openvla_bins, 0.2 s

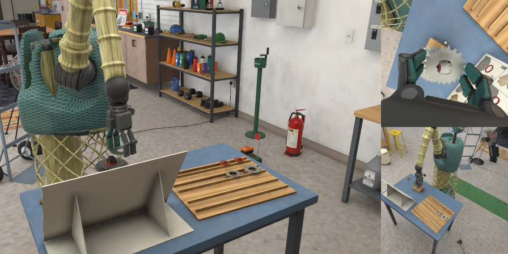R -254 80 1346, 0 94 35, 72 24 -65, 85. Base. Camera 716, 1 -94 -35

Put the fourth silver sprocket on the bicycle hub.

105 134 127 128 127 127 172 128 128 128
